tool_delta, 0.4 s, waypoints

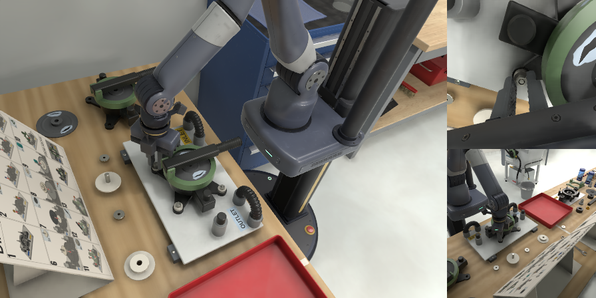R -85 706 574, 0 100 0, 93 0 -37, 17. Base. Camera 740, 10 74 67, 99 -13 0

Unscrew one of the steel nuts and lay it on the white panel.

R500499500499501607500
